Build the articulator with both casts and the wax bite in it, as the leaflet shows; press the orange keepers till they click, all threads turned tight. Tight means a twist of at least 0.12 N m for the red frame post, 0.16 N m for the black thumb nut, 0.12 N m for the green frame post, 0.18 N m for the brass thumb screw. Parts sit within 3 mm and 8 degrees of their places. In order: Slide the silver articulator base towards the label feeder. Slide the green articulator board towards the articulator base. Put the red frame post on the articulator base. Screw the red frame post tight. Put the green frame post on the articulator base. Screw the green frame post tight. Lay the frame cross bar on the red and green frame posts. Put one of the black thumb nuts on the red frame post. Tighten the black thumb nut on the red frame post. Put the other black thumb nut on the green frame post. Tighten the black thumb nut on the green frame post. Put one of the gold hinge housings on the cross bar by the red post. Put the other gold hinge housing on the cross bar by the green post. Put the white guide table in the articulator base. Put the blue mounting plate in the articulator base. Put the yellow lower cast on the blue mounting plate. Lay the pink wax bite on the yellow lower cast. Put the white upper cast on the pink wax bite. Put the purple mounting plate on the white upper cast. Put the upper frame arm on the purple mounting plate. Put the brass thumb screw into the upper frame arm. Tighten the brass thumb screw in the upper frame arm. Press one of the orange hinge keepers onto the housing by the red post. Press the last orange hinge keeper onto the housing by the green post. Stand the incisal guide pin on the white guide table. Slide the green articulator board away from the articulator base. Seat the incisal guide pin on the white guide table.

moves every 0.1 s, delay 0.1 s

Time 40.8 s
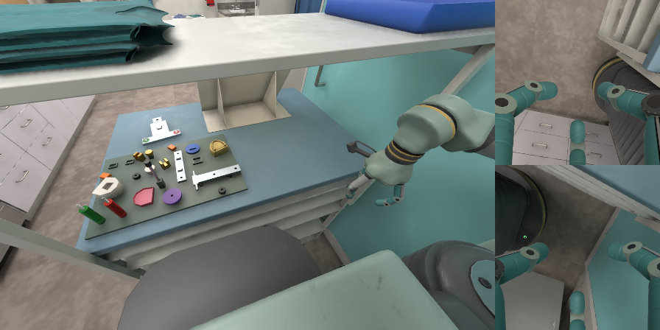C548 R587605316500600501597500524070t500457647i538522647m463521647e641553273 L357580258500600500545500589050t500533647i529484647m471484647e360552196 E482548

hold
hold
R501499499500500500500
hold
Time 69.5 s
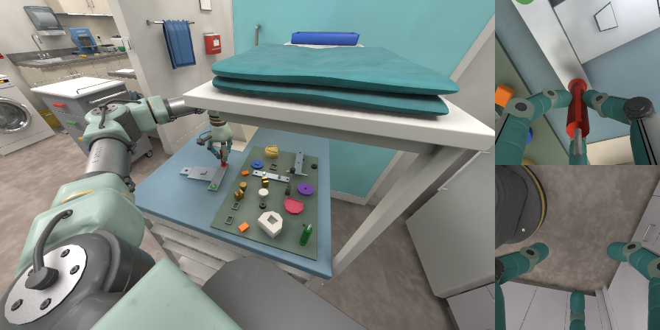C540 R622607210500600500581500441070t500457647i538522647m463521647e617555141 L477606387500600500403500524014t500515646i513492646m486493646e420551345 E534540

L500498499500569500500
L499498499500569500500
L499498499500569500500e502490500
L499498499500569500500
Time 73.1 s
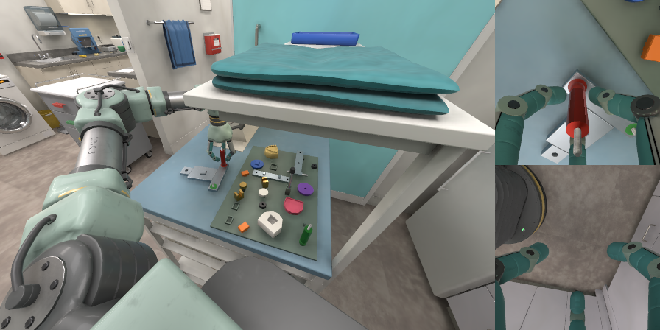C540 R622607210500600500581500441070t500457647i538522647m463521647e617555141 L477606387500600499590500457028t500522646i519489647m481489647e421542345 E534540

L499499499501432500500
L500499499500432500500e501503501
L500499499500432500500
L500498499500432500500
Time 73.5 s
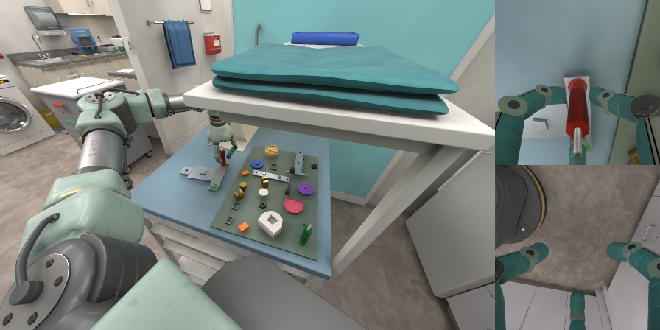C540 R622607210500600500581500441070t500457647i538522647m463521647e617555141 L477606387500600500594500533028t500522646i519489647m481489647e420544345 E534540

L499498499500432500500
L499499499500431500500
L499499499500431500500
L499499500501431500500
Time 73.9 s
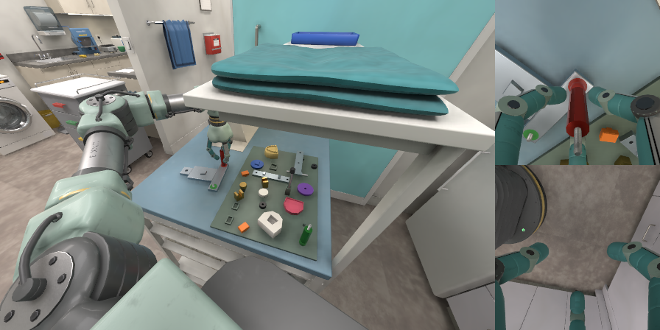C540 R622607210500600500581500441070t500457647i538522647m463521647e617555141 L477606387500600500543500590028t500522646i519489647m481489647e420546345 E534540

L499499499500432500500
L499499499500432500500
L500499499500432500500
L500498499500432500500e502502501
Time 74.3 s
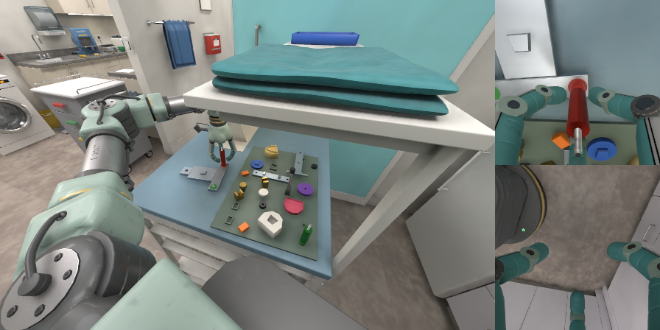C540 R622607210500600500581500441070t500457647i538522647m463521647e617555141 L477606387500600500466500594028t500522646i519489647m481489647e420548345 E534540

L500499499500432500500
L499498499500432500500
L499499500500432500500
L499499500500432500500
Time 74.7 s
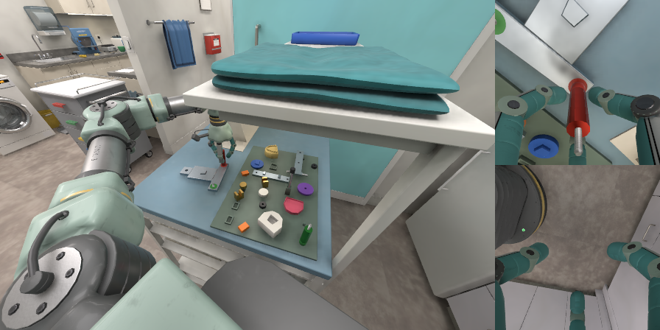C540 R622607210500600500581500441070t500457647i538522647m463521647e617555141 L477606387500600500409500542028t500522646i519489647m481489647e420549345 E534540

L500499499500432500500t500497500i496502500m504502500
L500498499500432500500t500496500
L500499499500435500500t500496500i496503500m504502500
L499499499500453500500t500496501i496503500m505503500
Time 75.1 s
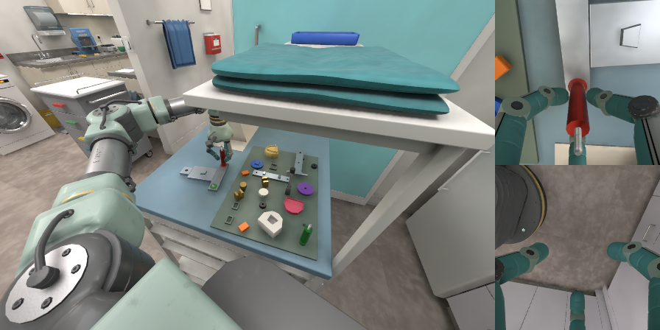C540 R622607210500600500581500441070t500457647i538522647m463521647e617555141 L477606387500600500406500466022t500519646i516490647m484491647e420552346 E534540

Lt500496500i496502500
Lt500500499i499501499m501501499
Lt500496497i494503496m506504496
Lt500492496i489506493m511507493
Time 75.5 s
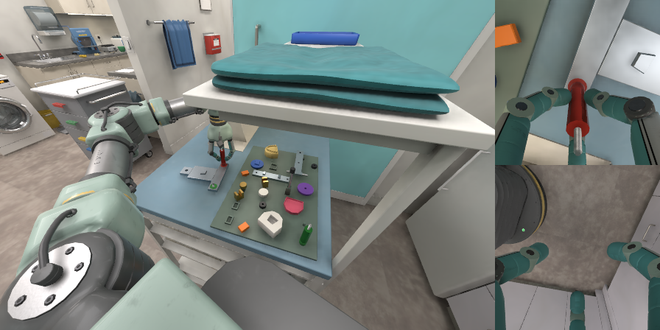C540 R622607210500600500581500441070t500457647i538522647m463521647e617555141 L477606387500600500421499438017t500517646i514492647m486491647e420553346 E534540

Lt500490496i486507493m513508493
L499498499500512500500t500491496m512508493
L499498499500533500500
L499498499500553500500
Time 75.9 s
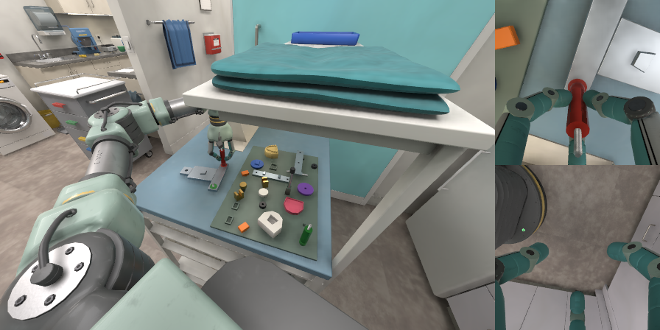C540 R622607210500600500581500441070t500457647i538522647m463521647e617555141 L477606387500600499418499443014t500515645i513492646m487492646e420553346 E534540

L499498499500564500500
L499498499500568500500
L499498500500569500500
L499498500500569500500
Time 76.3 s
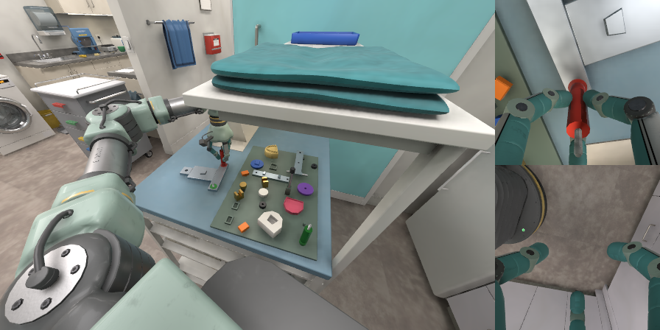C540 R622607210500600500581500441070t500457647i538522647m463521647e617555141 L477606386499600500401499511014t500515645i512492646m486493646e420551346 E534540

L500498500500569499500i489508493m514506493
L500498499500569499500e500491499
L500498499500569500500
L500498499501569500500
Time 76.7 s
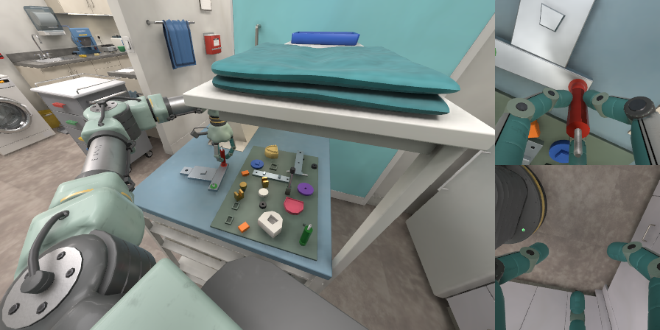C540 R622607210500600500581500441070t500457647i538522647m463521647e617555141 L477606387500600500439500579014t500515645i513492646m487493646e420549345 E534540

L500498499501569500500
L500498499500570500500
L499498499500570500500
L500498499500569500500
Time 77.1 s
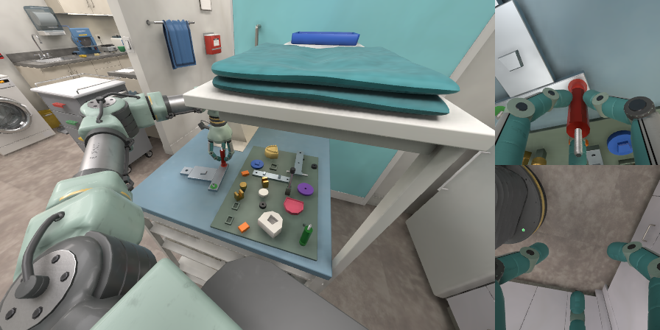C540 R622607210500600500581500441070t500457647i538522647m463521647e617555141 L477606387500600500514500599014t500515645i513493646m487493646e420547345 E534540

L500498499500569500500
L500499499500569500500
L500498499500569500500
L500498499500569500500
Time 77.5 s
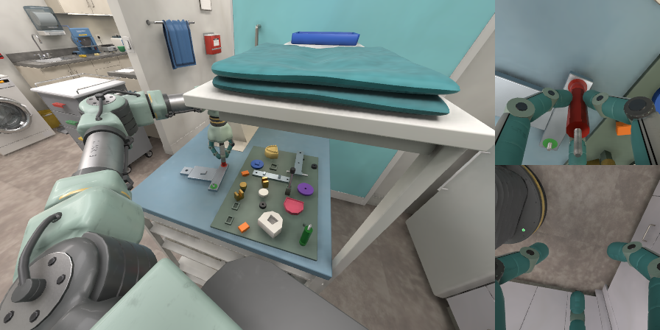C540 R622607210500600500581500441070t500457647i538522647m463521647e617555141 L477606387500600500581500559014t500515645i513492646m487492646e420545345 E534540

L500498498500569500500e503491500
L500498498500570500500
L499498498500570500500
L499499499500569500500
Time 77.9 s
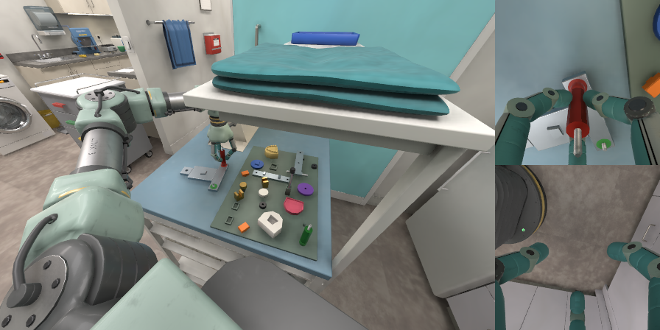C540 R622607210500600500581500441070t500457647i538522647m463521647e617555140 L477606387500600500599500483014t500515645i513492646m487492646e420543345 E534540

L499499499500569500500
L499498499500569500500
L499498499500569500500
L499499499500569500500t500496499i494504497m507503497
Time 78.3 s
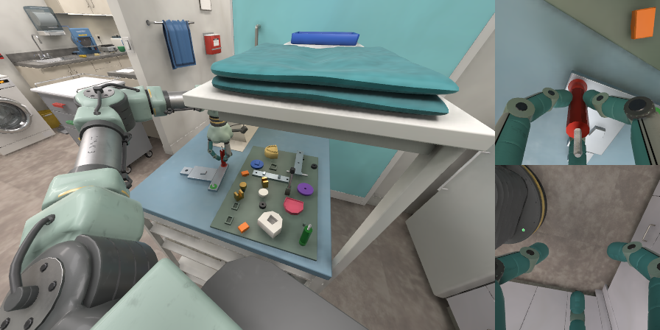C540 R622607210500600500581500441070t500457647i538522647m463521647e617555141 L477606387500600500556500417014t500515645i513493646m487492646e421541345 E534540

L499499499500569500500t500499500i499500500m501500500
L499499499500558500500t500501500i501499500m499499500
L499499499500536500500t500503500i502499500m498499500
L499499499500516500500t500504499i503499499m497498499
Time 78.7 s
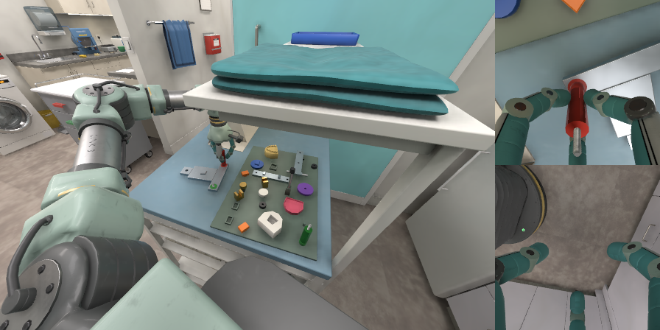C540 R622607210500600500581500441070t500457647i538522647m463521647e617555141 L477606387500600500486500401018t500517646i514491647m485492647e421540345 E534540

hold
Lt500501500m498499500
Lt500501501i502499501m498499501
L500499499500496500500t500501501i502499501m498499501
L500499499500478500500t500502501i502499501
